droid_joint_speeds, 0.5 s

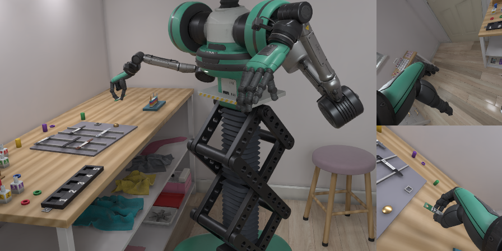R joints -40 17 70 112 43 -64 7, 129 -671 118, 2 -4 -100, 58 -81 4, 9, tips 14 34 124, 23 58 125, 6 59 125, -10 43 56, -22 42 51. L joints -4 44 50 138 65 -109 9, 321 404 333, 0 0 -100, -100 0 0, 96, tips 15 12 123, 21 -106 124, 4 -106 125, -13 -107 122, -28 -104 102. Torso joints 298. Base. Camera 1012 1027 576, -58 -75 -31, -79 62 -4

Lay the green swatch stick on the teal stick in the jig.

[-0.23, -0.08, 0.38, -0.42, 0.62, 0.13, -0.70, 1.00, 0.000, 0.000, 0.000, 0.000, 0.000, 0.000, 0.000, 0.000, 0.000, 0.000, 0.000, 0.000, 0.000, 0.000, 0.000, 0.00, 0.00, 0.00, 0.00, 0.00, 0.00, 0.00, 0.00, 0.000, 0.000, 0.000, 0.000, 0.000, 0.000, 0.000, 0.000, 0.000, 0.000, 0.000, 0.000, 0.000, 0.000, 0.000, 0.000, 0.000, 0.000, 0.000]
